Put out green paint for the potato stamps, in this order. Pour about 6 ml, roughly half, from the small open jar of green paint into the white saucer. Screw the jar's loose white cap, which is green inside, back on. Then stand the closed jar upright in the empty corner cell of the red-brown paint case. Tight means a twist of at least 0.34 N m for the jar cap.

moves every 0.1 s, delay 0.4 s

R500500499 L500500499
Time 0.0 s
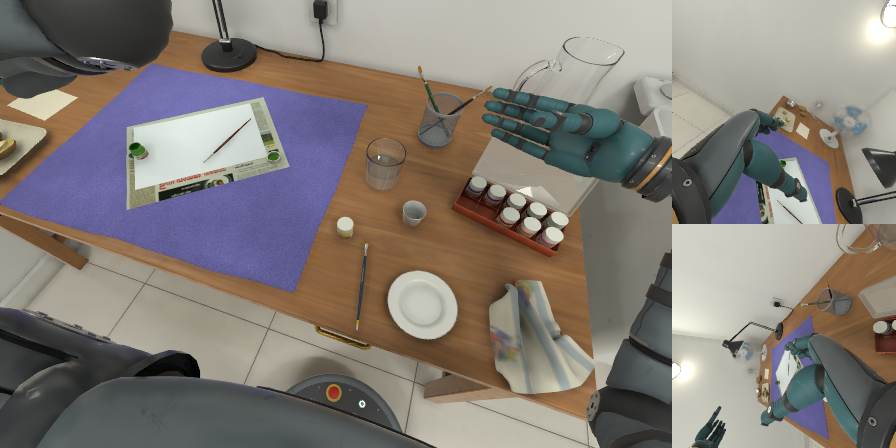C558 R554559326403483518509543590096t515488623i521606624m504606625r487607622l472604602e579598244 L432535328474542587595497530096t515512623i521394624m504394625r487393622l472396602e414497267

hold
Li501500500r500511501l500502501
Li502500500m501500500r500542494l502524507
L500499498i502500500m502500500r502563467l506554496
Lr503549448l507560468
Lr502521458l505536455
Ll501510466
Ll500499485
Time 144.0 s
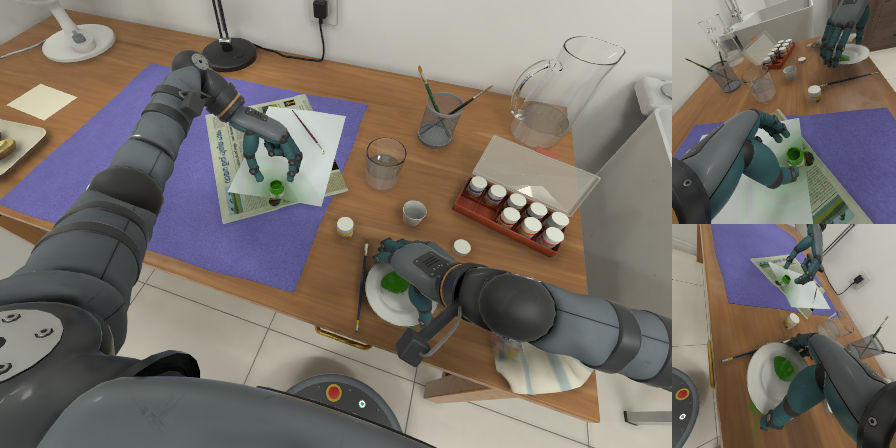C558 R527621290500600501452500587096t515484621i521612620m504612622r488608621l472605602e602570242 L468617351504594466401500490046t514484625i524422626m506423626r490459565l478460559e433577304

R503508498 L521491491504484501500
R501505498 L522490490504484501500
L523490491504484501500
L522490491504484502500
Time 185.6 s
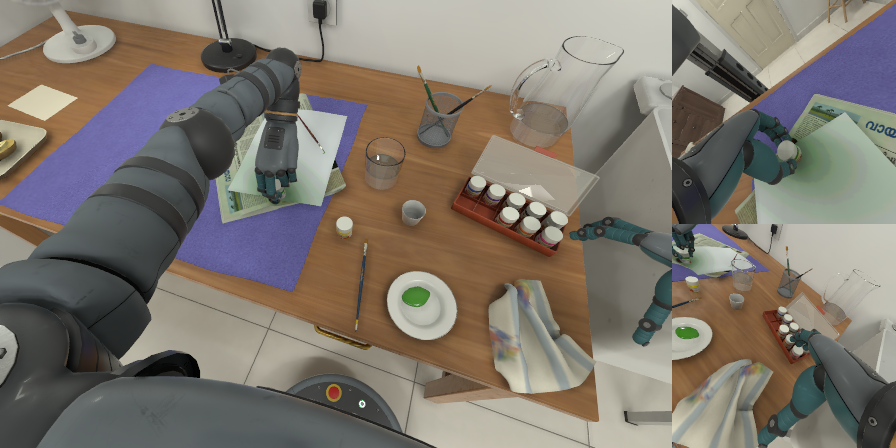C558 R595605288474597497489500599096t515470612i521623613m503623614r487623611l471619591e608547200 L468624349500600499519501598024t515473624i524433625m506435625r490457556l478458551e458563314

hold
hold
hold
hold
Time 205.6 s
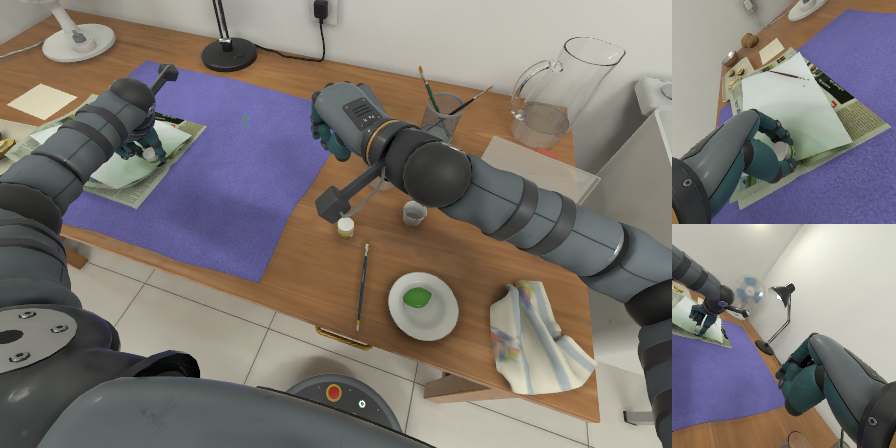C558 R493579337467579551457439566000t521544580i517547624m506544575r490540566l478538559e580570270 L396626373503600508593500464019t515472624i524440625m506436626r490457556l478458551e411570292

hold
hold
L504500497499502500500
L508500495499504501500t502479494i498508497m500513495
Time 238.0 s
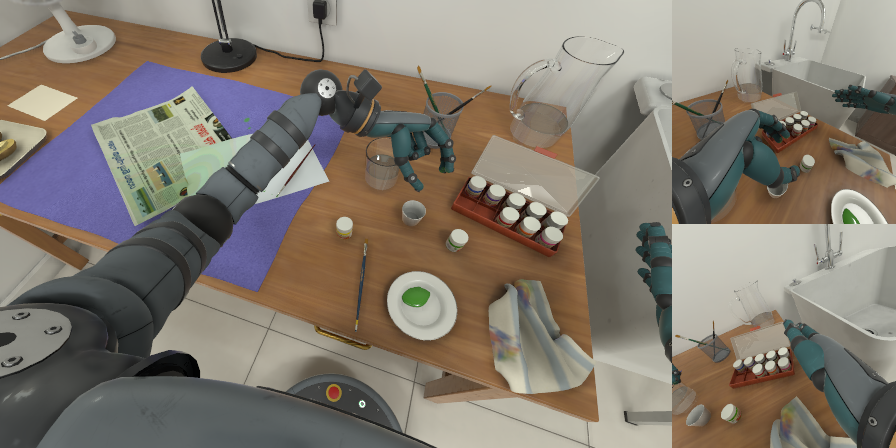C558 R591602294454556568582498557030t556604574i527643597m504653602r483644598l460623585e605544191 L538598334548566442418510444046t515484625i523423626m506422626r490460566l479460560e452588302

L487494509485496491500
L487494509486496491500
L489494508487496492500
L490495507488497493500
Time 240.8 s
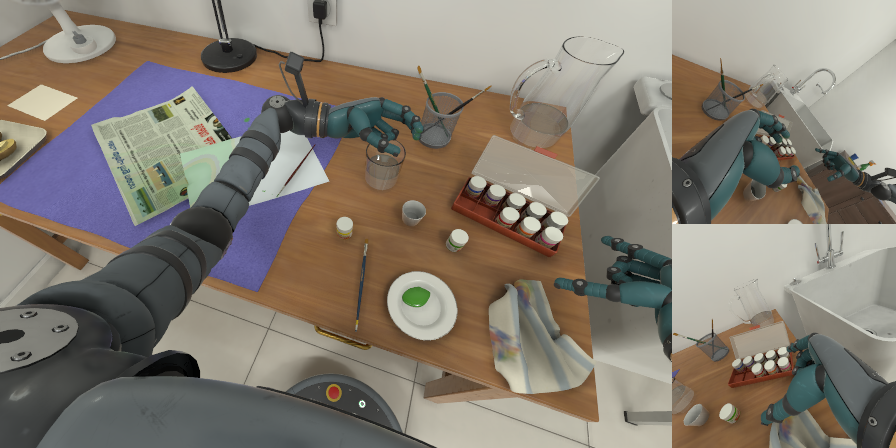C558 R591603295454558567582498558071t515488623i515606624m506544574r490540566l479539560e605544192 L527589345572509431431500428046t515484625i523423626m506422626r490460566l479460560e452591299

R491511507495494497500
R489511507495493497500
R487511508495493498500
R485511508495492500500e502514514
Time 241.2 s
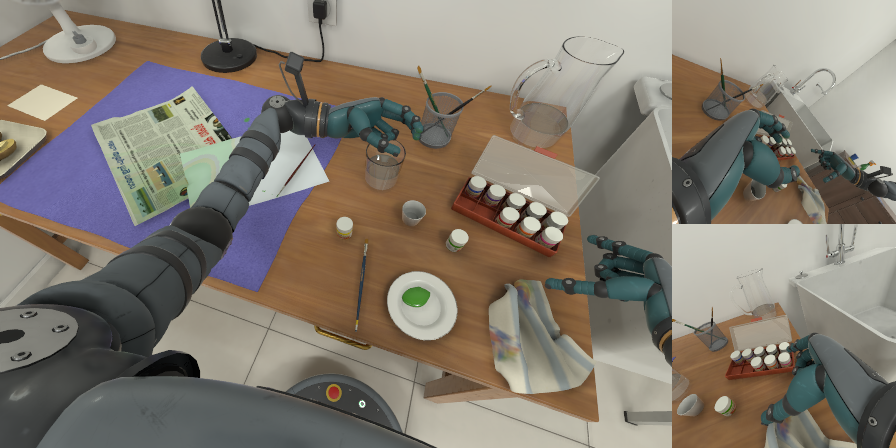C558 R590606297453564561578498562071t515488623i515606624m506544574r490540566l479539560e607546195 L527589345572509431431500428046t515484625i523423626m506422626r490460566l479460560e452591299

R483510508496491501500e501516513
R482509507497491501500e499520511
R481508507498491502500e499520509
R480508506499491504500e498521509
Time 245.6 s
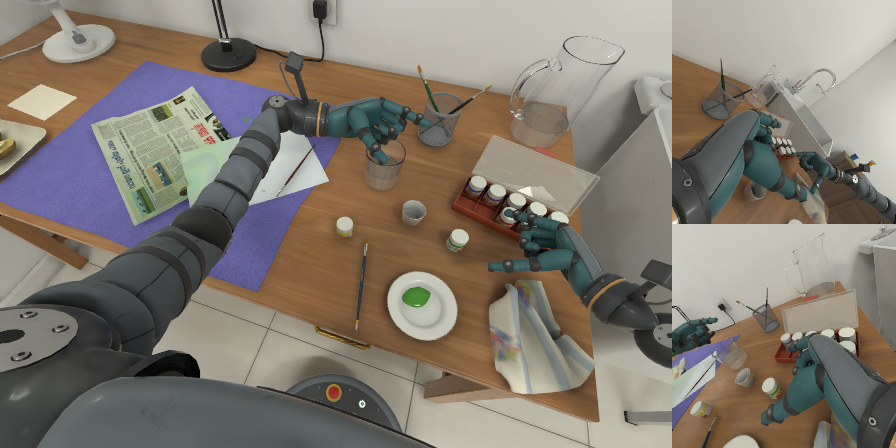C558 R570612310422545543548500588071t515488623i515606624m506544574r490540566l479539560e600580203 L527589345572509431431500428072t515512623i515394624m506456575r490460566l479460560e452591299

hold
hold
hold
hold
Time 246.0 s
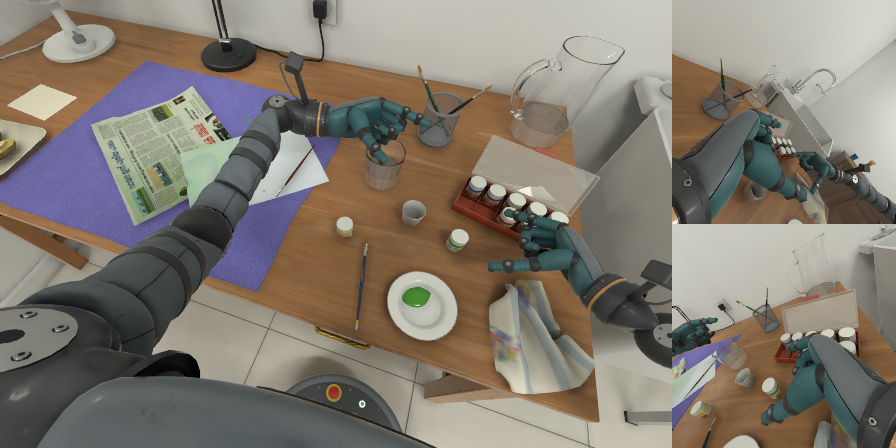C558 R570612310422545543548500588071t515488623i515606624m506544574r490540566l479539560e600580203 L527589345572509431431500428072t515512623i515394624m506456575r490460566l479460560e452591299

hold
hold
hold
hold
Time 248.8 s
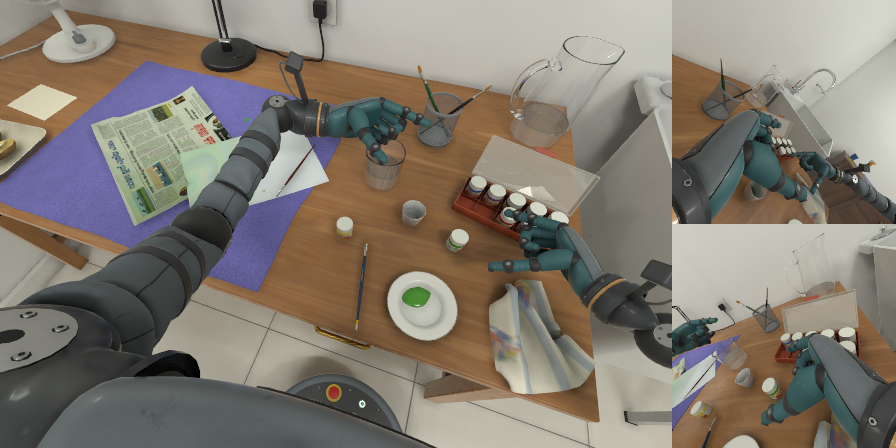C558 R570612310422545543548500588071t515488623i515606624m506544574r490540566l479539560e600580203 L527589345572509431431500428072t515512623i515394624m506456575r490460566l479460560e452591299

R495504501t500513502i500492502
R493507503t500515501i500489501
R491510504t500511500i500488501
R490510505t500509500i500489500
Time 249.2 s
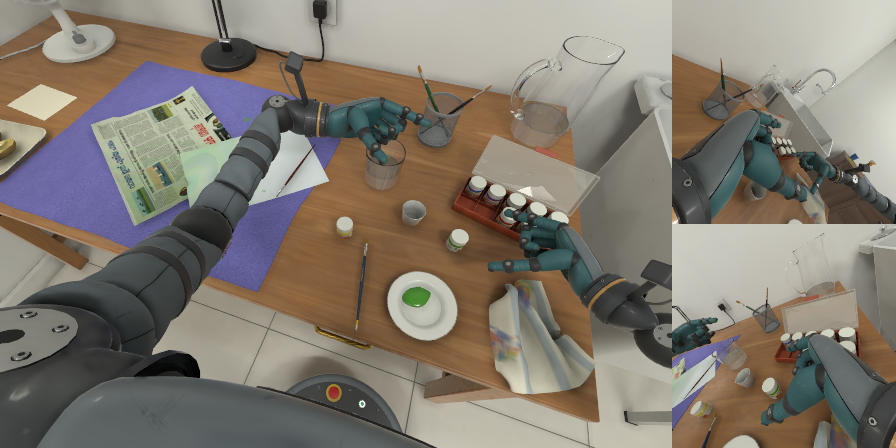C558 R570612310422545543548500588071t515488623i515606624m506544574r490540566l479539560e600580203 L527589345572509431431500428072t515512623i515394624m506456575r490460566l479460560e452591299

R490510504t500511500i500488500
R491509504t500512500i500489500
R491508504i500490500
R491507503t500502500i500497500r500500499l500500499
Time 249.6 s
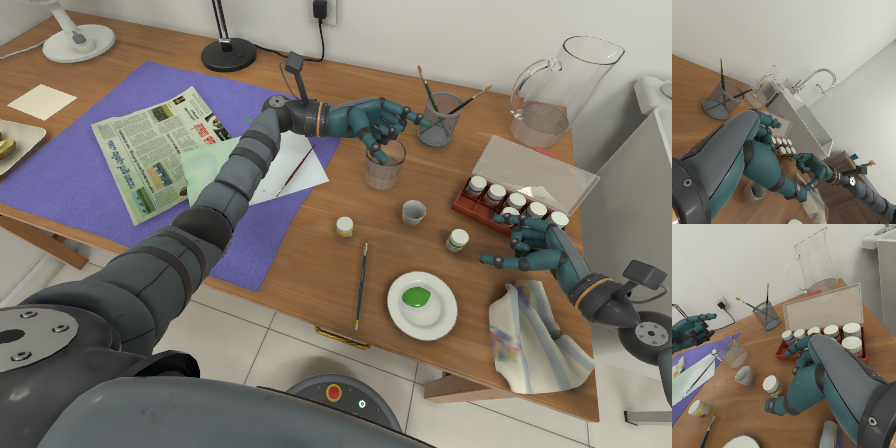C558 R567616312422545543548500588049t515504625i515593626m506544574r490540566l479539560e599583205 L527589345572509431431500428072t515512623i515394624m506456575r490460566l479460560e452591299

R492506503t500498500i500498500
R493505503t500499500i500498500
R493505503t500506499i500492499m500500499r500500499
R493505503t500502500i500498500m500500501r500500501
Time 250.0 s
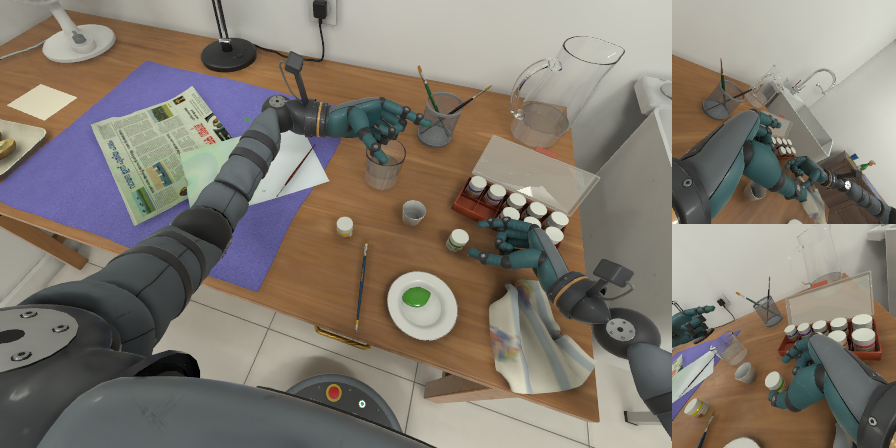C558 R563620314422545543548500588029t515517625i515579626m506544574r490540566l479539560e597586207 L527589345572509431431500428072t515512623i515394624m506456575r490460566l479460560e452591299

R493504502t500501500m500500501r500500501l500500501
R495502501
R497501501
hold
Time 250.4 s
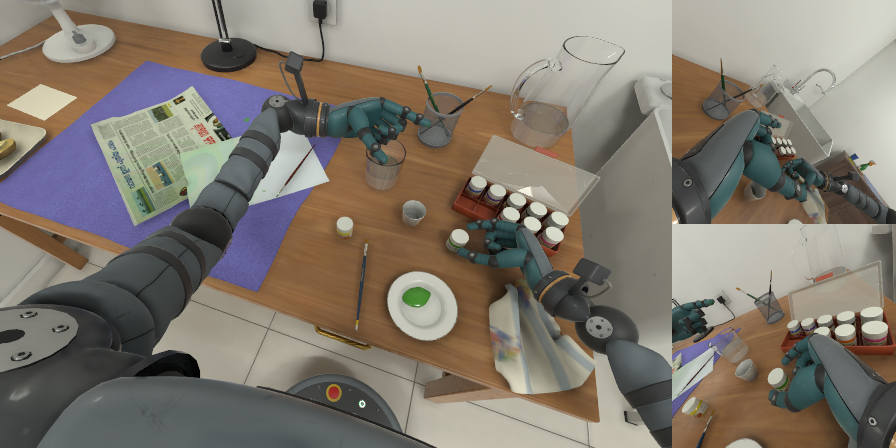C558 R560623316422545543548500588027t515517625i515575625m506544574r490540565l478539559e595589209 L527589345572509431431500428072t515512623i515394624m506456575r490460566l479460560e452591299

R499500499
Rt500503500i500497500
Rt500505500i500494500
Rt500505500
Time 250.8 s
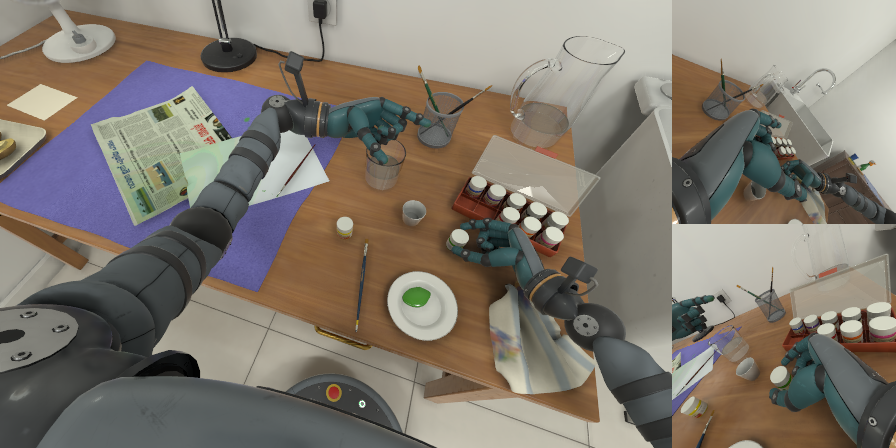C558 R558624317422545543548500588026t515519625i515575626m506544575r490540566l478539560e594590210 L527589345572509431431500428072t515512623i515394624m506456575r490460566l479460560e452591299

Rt500505500i499494500
Rt500505500i500494500
Rt500505500i500496500
Rt500505499i500494499m500500499r500500499l501500499
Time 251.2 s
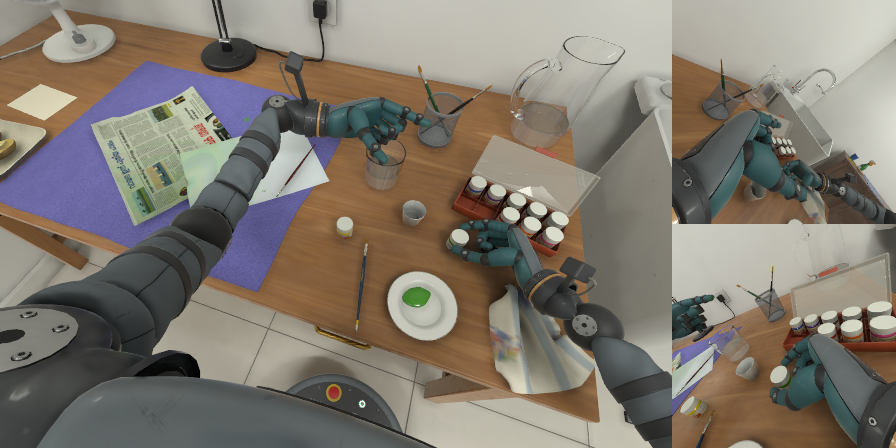C558 R558624317422545543548500588022t515521625i515572626m506544575r490540566l478539560e594590210 L527589345572509431431500428072t515512623i515394624m506456575r490460566l479460560e452591299

Rt501510497i502489497m500500497r500500497l501500497
Rt501514496i502484495
Rt501514496m500500497r500500497l501500497
Rt501516496i502485496m500500497r500500497l501501497
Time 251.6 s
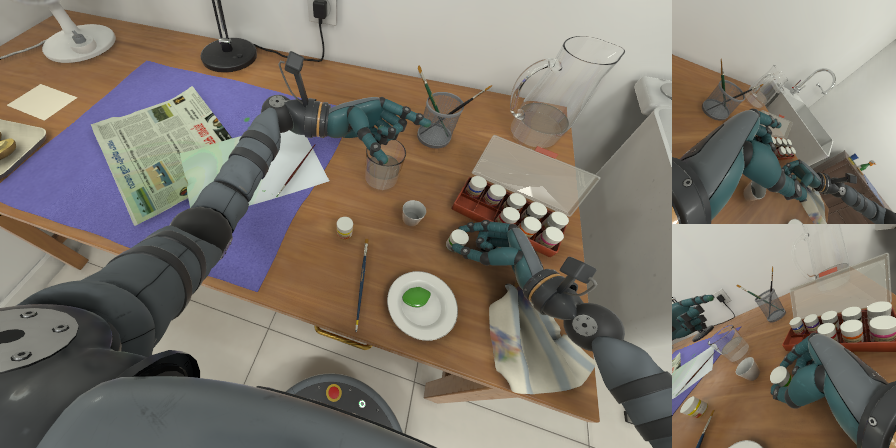C558 R558624317422545543548500588016t515525625i515568626m506544575r490540566l478539560e594590210 L527589345572509431431500428072t515512623i515394624m506456575r490460566l479460560e452591299

Rm500500497r500500497
Rm500500497r500500497l500500498
Rm500500497r500500497l500500498
R499498499 Lt500491502i500503501
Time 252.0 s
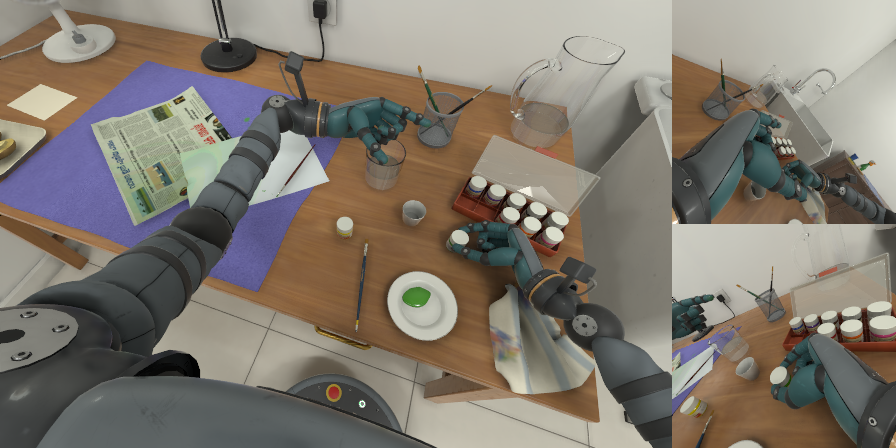C558 R558624317422546543548500588015t515525624i515566625m506544572r490540563l479539557e594590210 L527589345572509431431500428072t515512623i515394624m506456575r490460566l479460560e452591299

R499494499m500500497r500501498l500501498 L500500498t500486502i500508502
R499489500 L501500497t500484501i500511501
R499482500t502516496m500500497 L502500496t500489500i500514501
R497475501500498500500m500501498r499501499l500501499 L503500495t500490500i500511500
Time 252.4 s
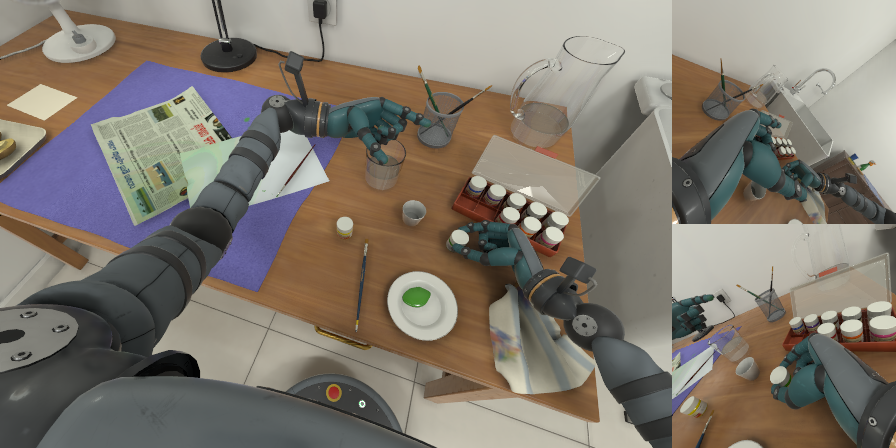C558 R558624317422545543548500588015t515525624i516566626m506544567r490540559l479539554e594590210 L527589345572509431431500428072t515512623i515394624m506456575r490460566l479460560e452591299

R494471505500494500500 L504500494i500511500
R491468509500490500500 L504500494t500494500i500510500
R487466513500486500500r500502499 L503500495i500504500
R484465516501484500500 L503500495t500497500i500505500
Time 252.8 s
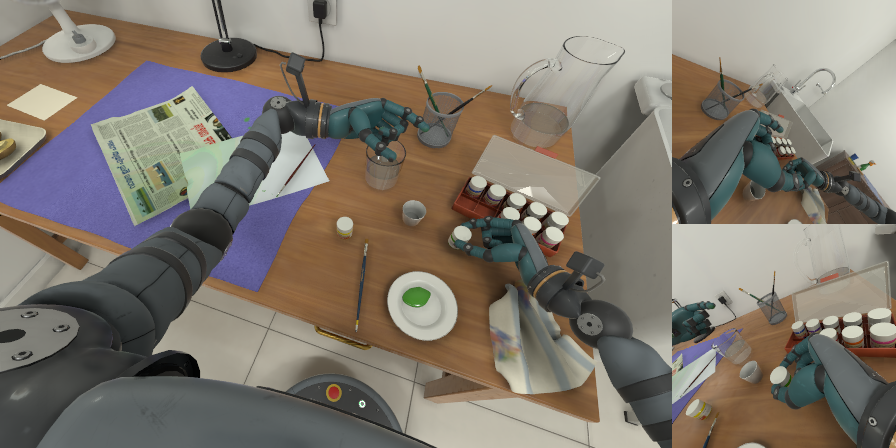C558 R558620317422546543548500588015t515525624i516567626m506544564r490541557l479540552e595589210 L528589344572509431431500428048t515495625i515408626m506456575r490460566l479460560e452591299

R483464517501483500500 L503500495t500497500
R484464516500482500500 L503500494t500497500
R484465515500483500500 L504500494i500504499m500500499
R486470513500485500500 L504500494t501493499i501508499m501500497r500500498l500500498
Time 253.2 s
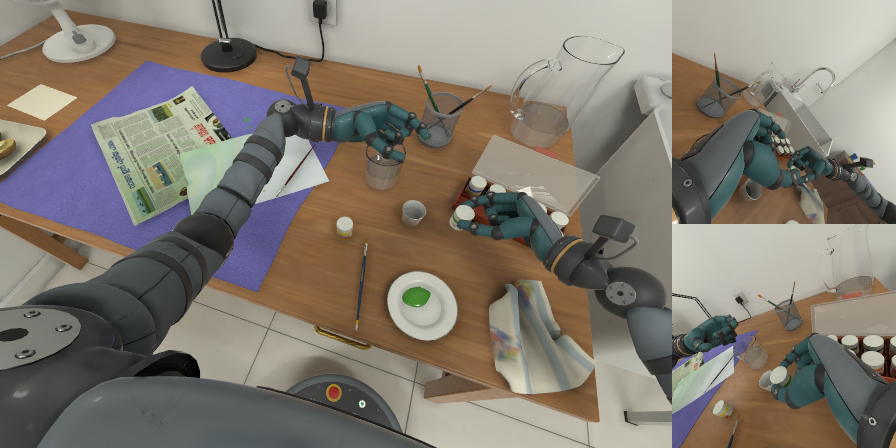C558 R554606321417546531535501594015t515525624i516567626m506545563r490542556l478541551e598586217 L530589342572509431431500428035t515488625i515420626m506456575r490460566l479460560e452593297

R490479509500490500500 L503499495t501499500i500499500m501500500r500500501l500501500
R493487505501494500500 L503500495t500501500m500500501r500500501
R496493502 L504500494l500500501
R499498500500500500500 L503500495
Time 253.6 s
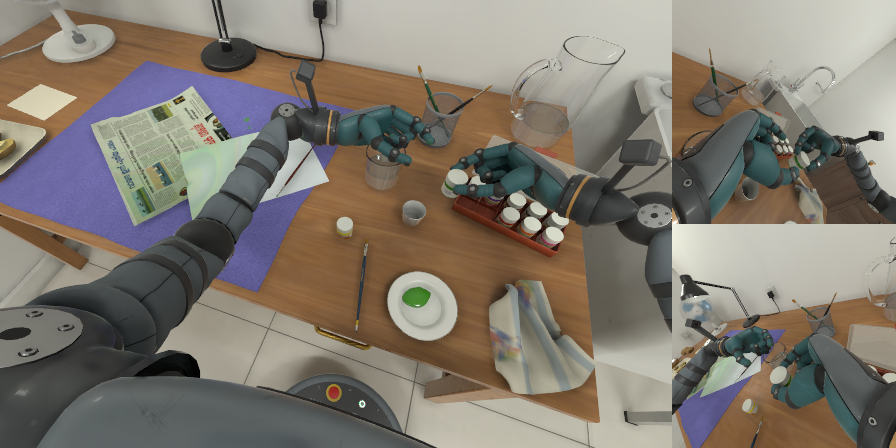C558 R547591327411545508509500600015t515525624i516567626m506545563r490543556l478541551e597584234 L532590340572509431431500428030t515484625i515424625m506456574r490460566l479460560e453594296

L502500496
hold
hold
L500499499t500499500
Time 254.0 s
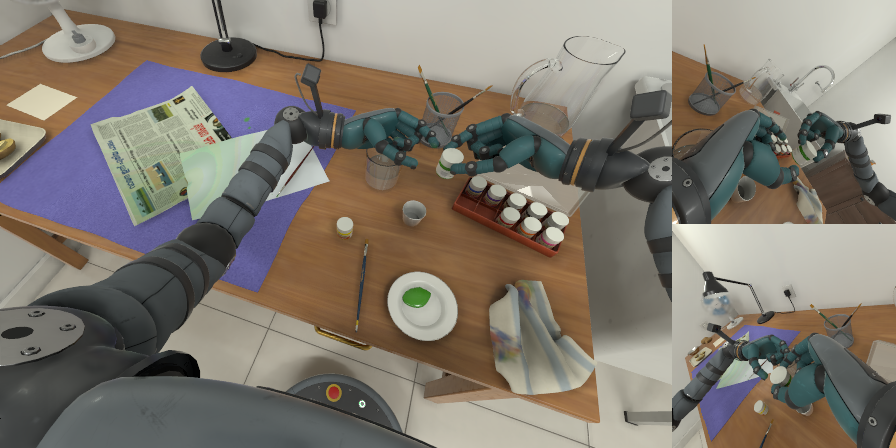C558 R544584330411545498498500600015t515525624i516567626m506545563r490543556l478541551e595582243 L534590338572509431431500428029t515483624i515423625m506456574r490460566l479461559e453595295

L501499498t500497500i500502500
L502499496t500493499i500506499m500500499r500500499l500500499
L505500493t500499500i500501500m501500500r500500499l501500500
L507500491t500494499i500505499m500500499l500500499
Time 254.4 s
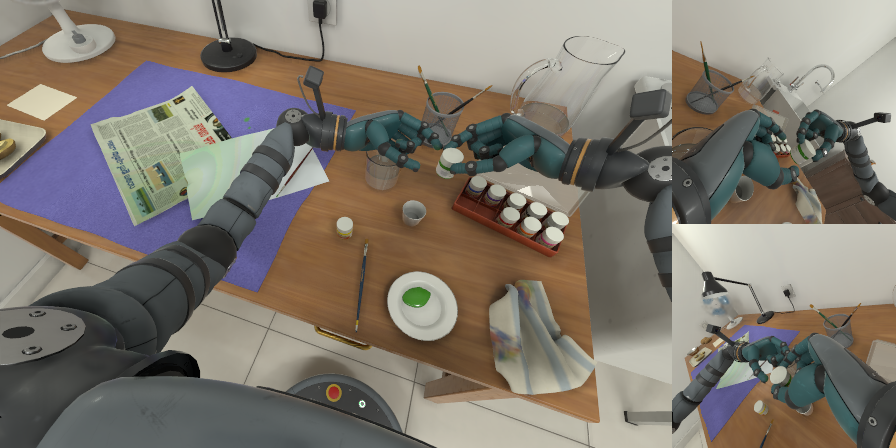C558 R544584330411545498498500600015t515525624i516567626m506545563r490543556l478541551e595582243 L534590337572509431431500428029t515484624i515423625m506456574r490460566l479461560e453596294

L508500491t500502500i500499500m500500501r500500501l500500501
L509500491
L508501491
L507500492
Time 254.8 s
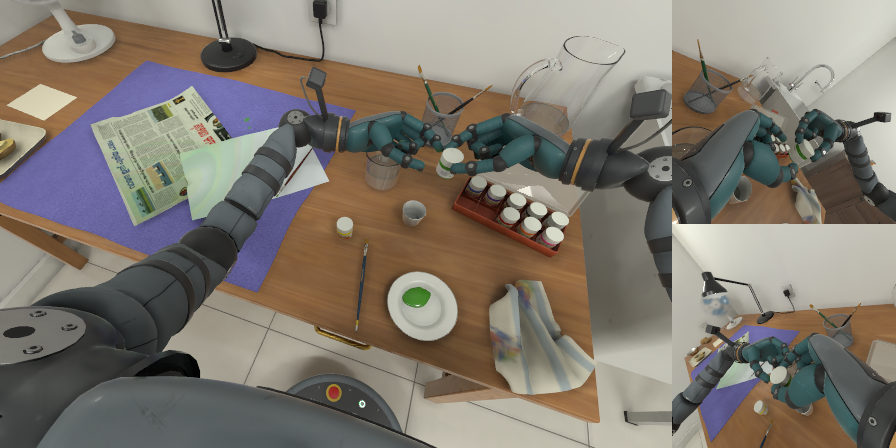C558 R544584330411545499498500600015t515525624i516567626m506545563r490543556l478541551e595582242 L536590336572509431431500428023t515479624i515426625m506456574r490460566l479461559e453596294

L505499494
L502500496
L500500498
hold
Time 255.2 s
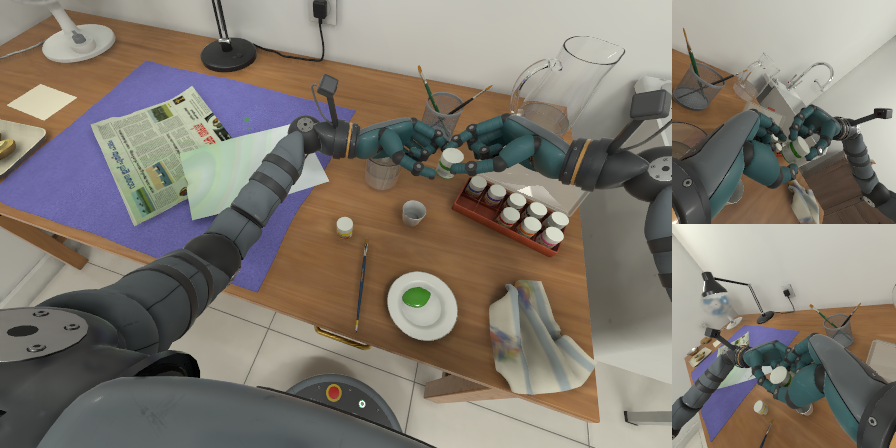C558 R544584330411545499498500600015t515525624i516567626m506545563r490543556l478541551e595582242 L540590332572509431431500428024t515481624i515426625m506456574r490460566l478461560e455598292

Lt500498500i499501500
Rt503516496 Lt500496500i499503500
hold
Lt500496500i500504500
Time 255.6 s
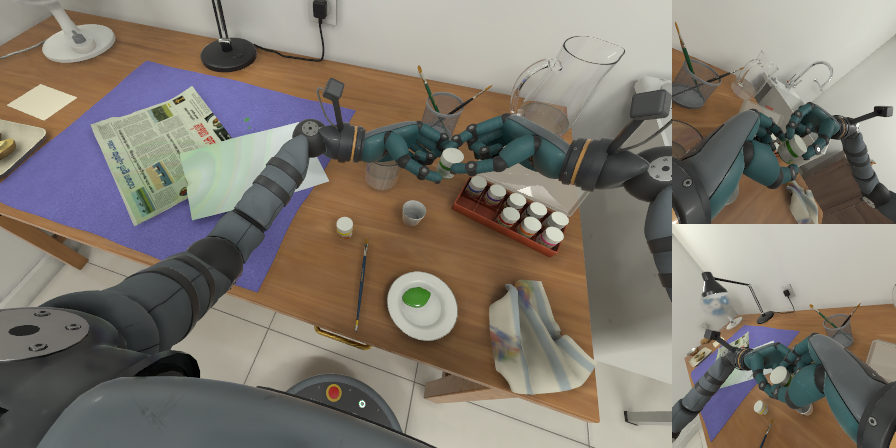C558 R544584330411545499498500600015t515525624i516567626m506545563r490543556l478541551e595582243 L542590331572509431431500428025t515481624i515426625m506456575r490460566l478461560e455598291

Li500504500
Lt500497500i500504500
Lt500497500i500504500
Lt500497500i500504500
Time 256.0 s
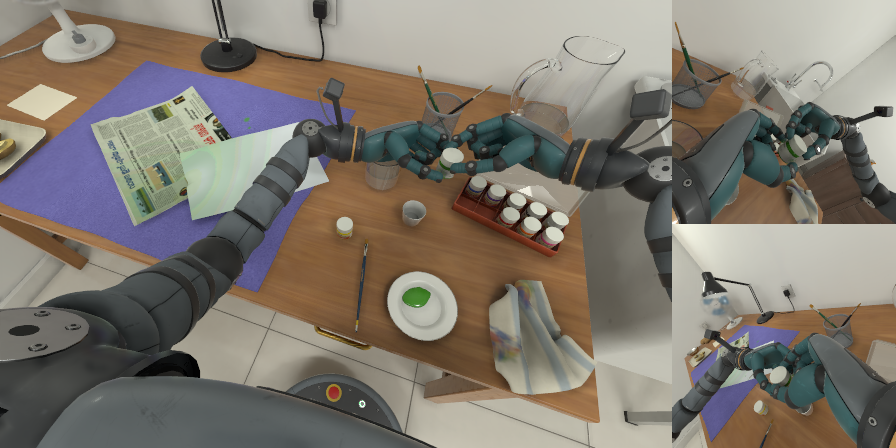C558 R544584330411545499498500600015t516525624i516567626m506545563r490543556l478541551e595582243 L542590331572509431431500428021t515478624i515428625m506456574r490460566l478461560e455598291

Lt500501500i501500500
Lt500495499i501505499m500500499r500500499l500500499
Lt501490498i502510498m500500497r500500497l501500497
Lt501486497i501513497
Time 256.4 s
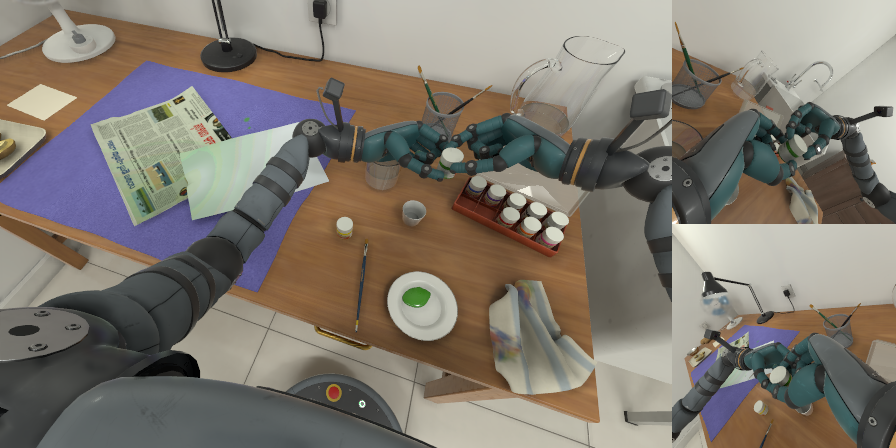C558 R544584330411545499498500600015t516526624i516567626m506545563r490543556l478541551e595582243 L542590331572509431431500428016t515475624i515431625m506456574r490460566l478461560e455598291

Lm500500497r500500497l501499497
Lt501486496i501513496m500500497r500500497
Rt500515496 Lm500500497r500500497l500500498
Lm500500497r500500497l500500498
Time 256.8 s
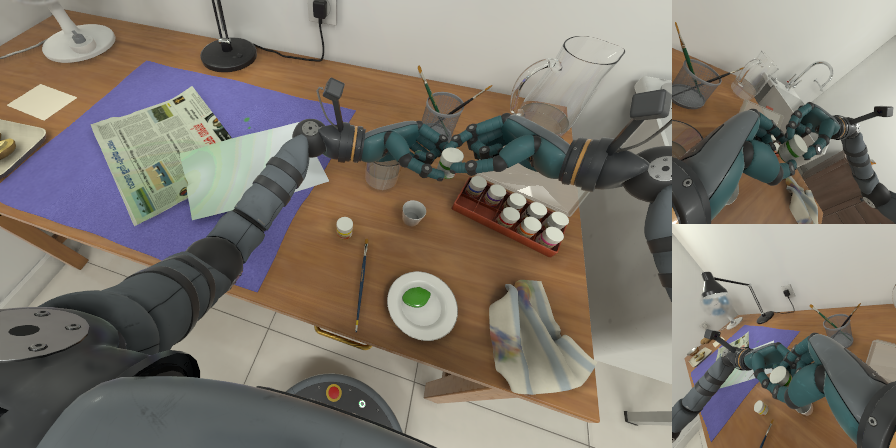C558 R544584330411545499498500600015t516525624i516567626m506545563r490543556l478541551e595582243 L542590331572509431431500428014t515474624i516433625m506456573r490460565l479461559e455598291

Lt501486497m500500497r500500497l500500498
Rt501519495i502481494 Lt502483496i503516496m500500497l500499498
R499500498500504500500t502527491i504473490 L499500498500497500500t502474491i504524491m500500497r500499498l500499498e495501498
R499500498500507500500t502529490i505472489 L498500497500493500500t503473490i505526490m500500497r500499498l500499498
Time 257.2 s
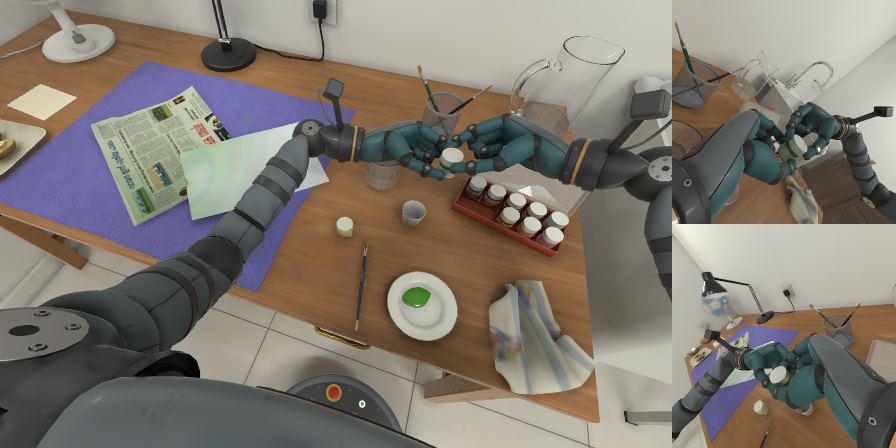C558 R544584330411545499498500600015t516526624i516567626m506545563r490543556l478541551e595582243 L542590331572509431431500428013t515473624i515434625m507456569r490460561l479460556e455598291

R499499497500509500500i505471488 L498499497500491500500t503472490i505527490m500499498
R499499497500510500500e507496490 L498499497500491500500i503528489r499499499l500499499
R500499499500510500500 L499500496500491500500
R501499499500509500500t509530490i497474489 L499500497500492500500
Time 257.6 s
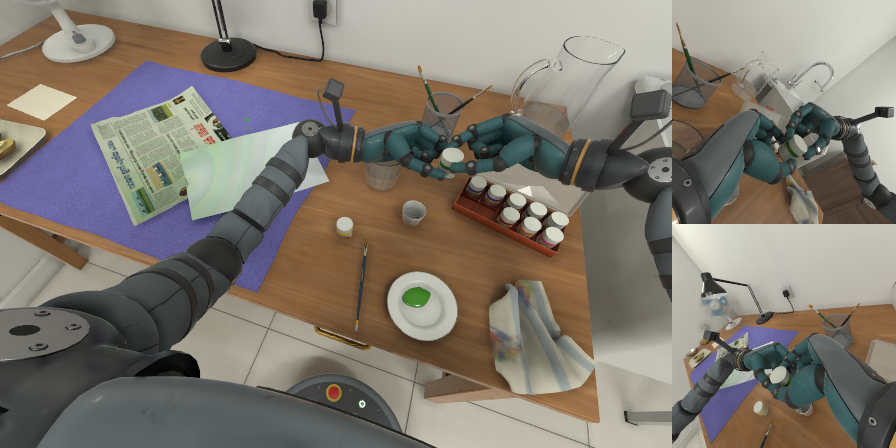C558 R544584330411545501501500600015t516526624i515566626m506545563r490543556l478541551e595582241 L542591331573509432432500427013t515473624i515434625m507456565r490460558l479459553e454599291

L499500497500495500500t506478492i491526489m500500499r500499499
Rt512530489 L498499498
Li497528488r500499499
Rt503531489i505470488 Lt506473490i505529489
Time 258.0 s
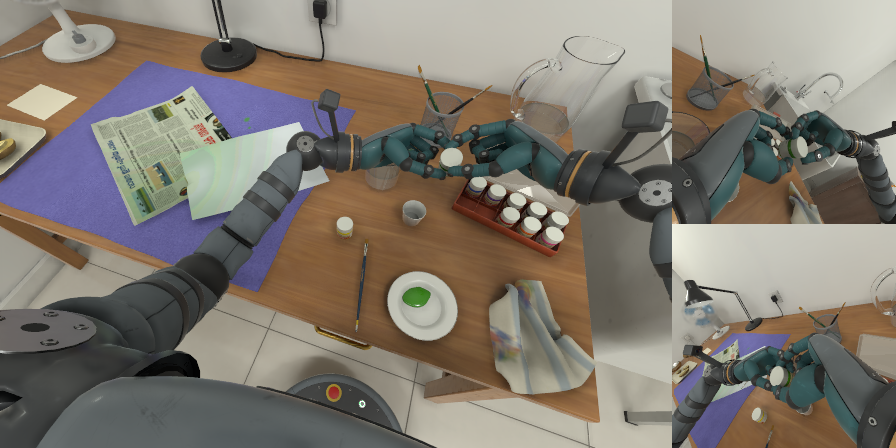C558 R544584330412545513514501599014t511525624i523564625m506545563r490543556l478541551e598581236 L542590331582509444443500418008t511467623i528434626m507455563r490458557l478458551e450602286

hold
hold
R502501500500501499500 Li486524490
hold
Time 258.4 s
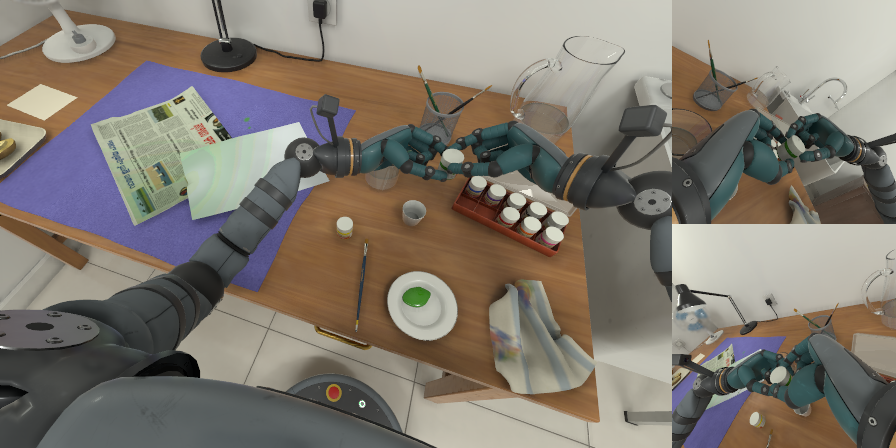C558 R545585330412545516519501598014t517526624i515566626m506545563r490543556l478541551e599581235 L541590331584509447447499415012t513471624i517433625m507455562r490458556l478458551e448603284

Rt510533489i502473488 Lt509477492i491527489
Lt510475492i501530488
hold
Lt507473490
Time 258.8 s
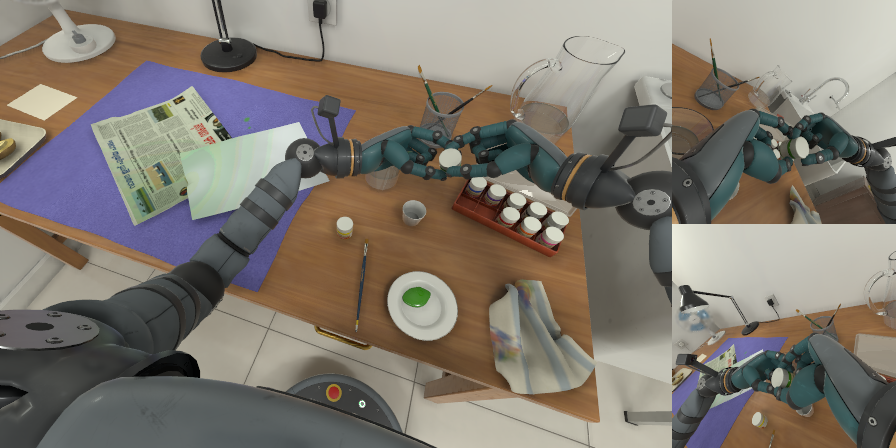C558 R544584330412545517519500598014t509524624i518563626m506545563r490543556l478541551e599581235 L542590331585509447447499415007t510467623i529435626m507455562r490457556l478458551e448603284

hold
hold
hold
hold
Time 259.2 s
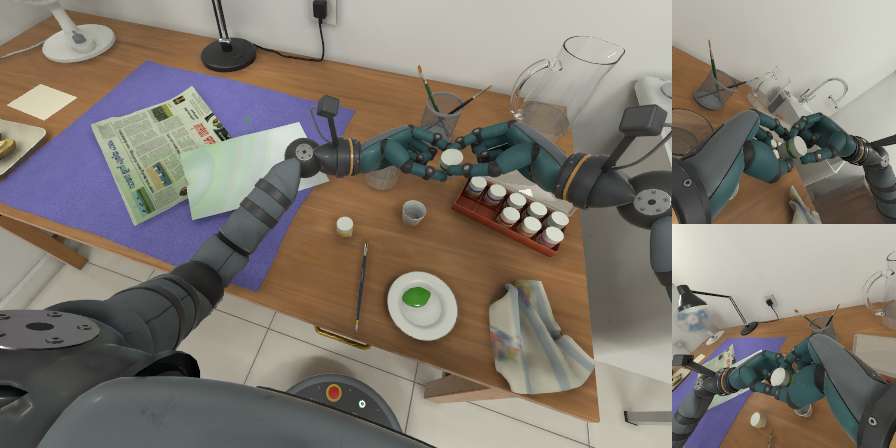C558 R544584330412545517519500598015t512524625i516564625m506545563r490543556l478541551e599581235 L541590331584509447447499415009t512469624i525434626m507455562r490457556l478458551e448603284

hold
hold
hold
Rt506531490i504474489 Lt504482494i493525490
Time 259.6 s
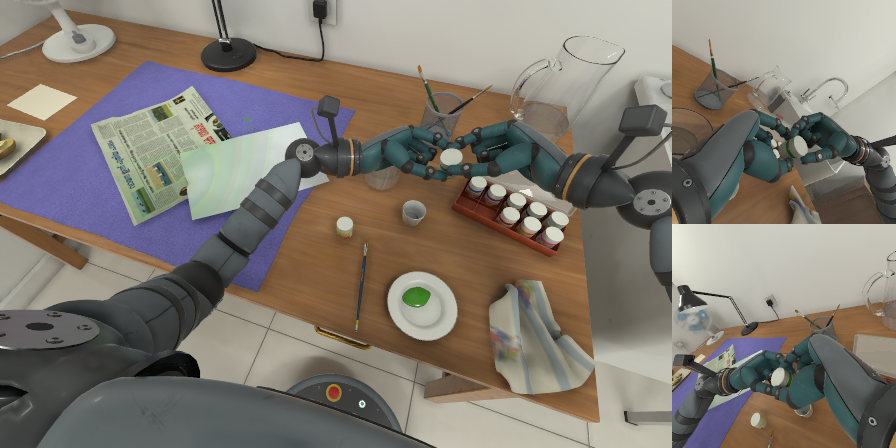C558 R544584330412545517519500598015t512524625i516564625m506545563r490543556l478541551e599581235 L542590331584509447447499415009t512469624i527434626m507455562r490457556l478458551e448603284

Rt505527491i503477491 Lt501495499i497506499
Rt505525493i501479492 Lt501500500i502500500
Rt505523494i500481493 Lt501501500i503499500
Rt504522494i503481494 Lt500501500i502499500
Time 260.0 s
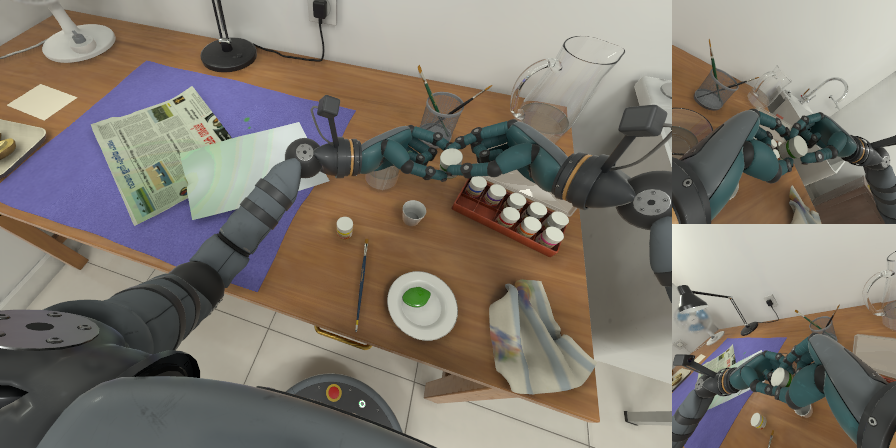C558 R544584330412545517519500598015t512524625i516564625m506545563r490543556l478541551e599581235 L542590331584509447447499415009t512469624i527434626m507455562r490457556l478458551e448603284

Rt504521494i503482494 Lt500502500i502499500
Rt503520495 Lt501510500i499493500m500501504r500502502l500501501
Ri503483494 Lt502511500i494488499m500502507r500502506l501502505
Rt502519496i503483495 Lt502508500i490488499m500502507r500500505l500501503
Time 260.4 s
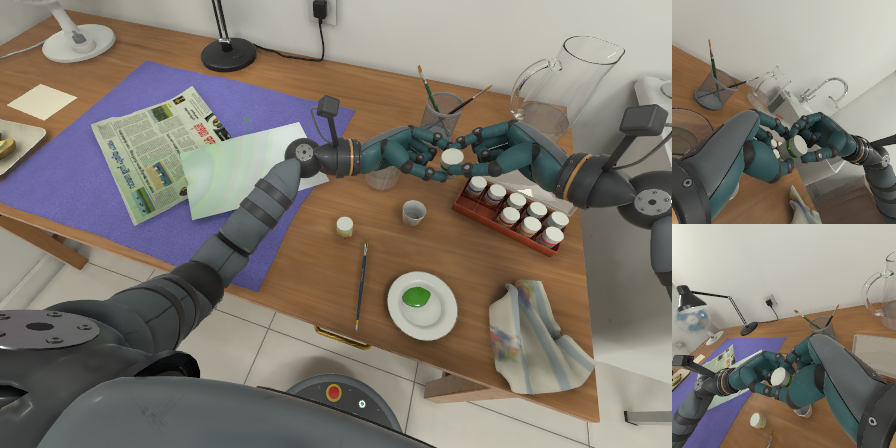C558 R544584330413545517519500598015t512524625i515565625m506545563r490543556l478541551e599581235 L541590331584509447447499415013t512471624i526432627m507455562r490457556l478458551e448603284

Rt501518496 Lt502503500i492496499m500500506r500500503l501501505
Ri502484495 Li495503499m500499505r500500502l501501504
Li498505500r500500502
Ri502483495 Li499503500r500500502l500500502
